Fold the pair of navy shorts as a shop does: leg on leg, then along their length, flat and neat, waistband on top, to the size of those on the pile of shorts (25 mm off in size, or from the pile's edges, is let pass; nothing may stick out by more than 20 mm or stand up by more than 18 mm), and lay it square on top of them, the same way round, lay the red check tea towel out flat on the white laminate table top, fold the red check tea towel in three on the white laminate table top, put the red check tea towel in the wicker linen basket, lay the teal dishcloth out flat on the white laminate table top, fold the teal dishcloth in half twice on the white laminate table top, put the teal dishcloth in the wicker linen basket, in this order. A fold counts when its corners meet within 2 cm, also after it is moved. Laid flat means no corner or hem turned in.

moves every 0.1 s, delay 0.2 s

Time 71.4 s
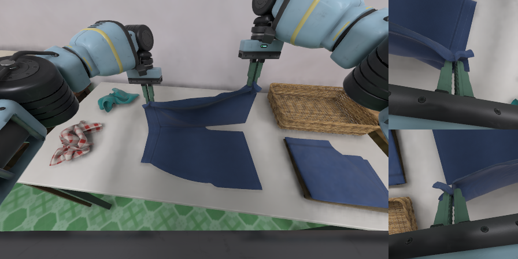C550 R550567354500597474400500500005e577523297 L456590359500597474400500500006e431535301 E500550

R500509492498500500500 L500507495498500500500
R500512490497500500500 L500509494498500500500
R500513488 L500510493498500500500
R500513488498500500500e513502498 L500510492497500500500
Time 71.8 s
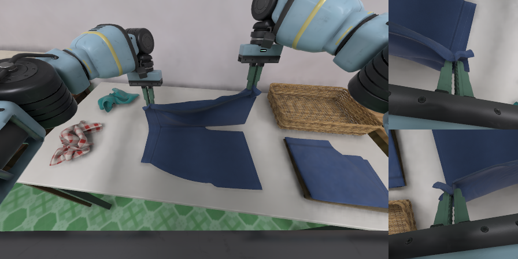C550 R550569352500596473400500500005e580525297 L456592358500596473400500501006e429536301 E500550

R500512488497500500500 L500510492
R501512489497500500500 L500510493498500500500
R500513489 L499510493497500500500
R500513489498500500500 L500509493
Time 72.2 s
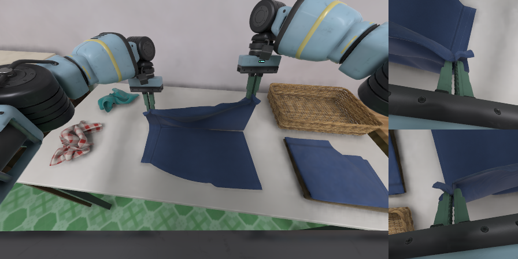C550 R550575347500595470400500500005e585526296 L456596354500595470400500501006e426538301 E500550

R500511491 L500507494498500500500
R500507494498500500500 L500505496
R500503497 L500503498
hold
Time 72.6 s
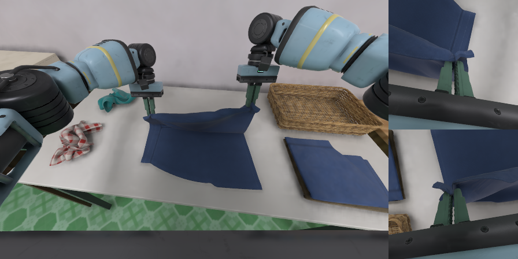C550 R550581343500594467400500500005e589529295 L456600351500594466400500501006e425540300 E500550

hold
hold
hold
hold
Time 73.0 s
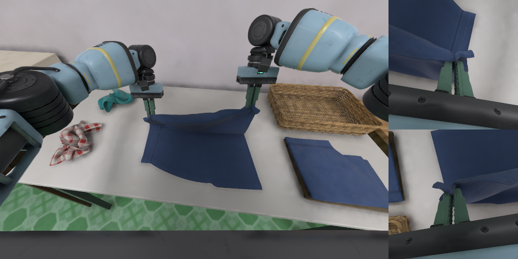C550 R550581342500594466400500500005e590530295 L456601351500594466400500501006e424541300 E500550

hold
hold
hold
hold
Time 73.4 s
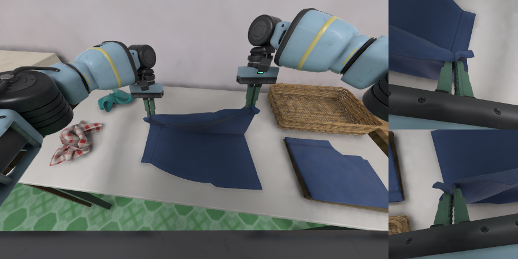C550 R550581342500594466400500500005e590530295 L456601351500594466400500501006e424541300 E500550

R500503497501500500500 L500502498501500500500
R500507493503500500500 L500504496502500500500e489495497
R501512488504501500500 L500506493504500500500
R501515485505501500500 L500508491505500500500
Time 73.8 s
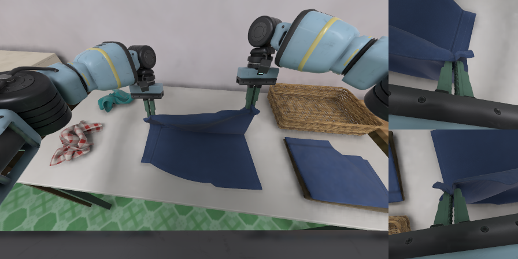C550 R550582341500594467400500500005e590530295 L456601350500594467400500501006e423541300 E500550

R500517484506501500500 L499510490506500500500
R500516484506501501500 L499509491506500500500
R501516484505501500500e519501490 L499508491505500500500
R501516484505501500500 L501509491505501500500
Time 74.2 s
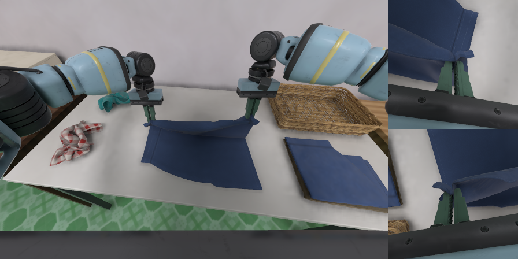C550 R550589335500597475400500501005e599531291 L456605347500597475400500501006e415539298 E500550

R500516485506500500500 L500509491506501500500
R500516484506500500500 L500509491506500500500
R500516484505501500500 L499508491506500500500
R501516485505501500500 L500509490505500500500
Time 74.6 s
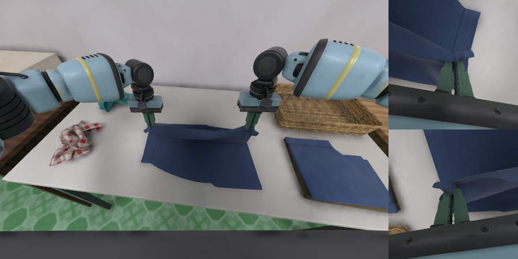C550 R550596328500599483400500502005e607533287 L456609343499599483400500502006e407539296 E500550

R501517485506501500500 L500509490505501500500
R500517484506501500500 L500509491506501500500
R501516484506501500500 L499509491506500500500
R501516484506501500500 L500509491505501500500
